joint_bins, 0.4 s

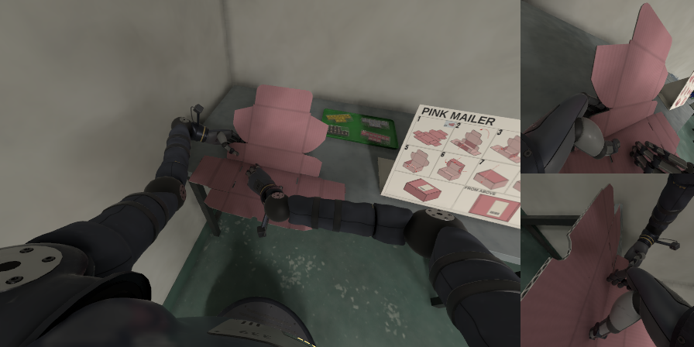R joints 62 8 -101 93 -3 -57 25, 537 120 15, 76 -16 -63, 24 97 5, 92, tips 15 -7 124, 21 99 125, 4 100 125, -12 101 122, -28 99 105. L joints 46 15 21 40 58 -93 -6, 628 249 54, -32 -87 -39, -94 23 25, 49, tips 15 -16 124, 21 -80 125, 4 -81 125, -13 -77 121, -28 -80 109. Torso joints 659. Base. Head 16 51. Camera 121 21 585, 61 18 -78, 28 -96 0

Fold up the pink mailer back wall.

128 128 128 128 128 128 128 203 128 128 128 128 128 128 128 128 128 128 128 128 128 128 128 101 127 124 186 115 147 122 134 128 133 128 128 126 128 128 128 128 128 126 128 128 126 128 128 128 128 128 128 128
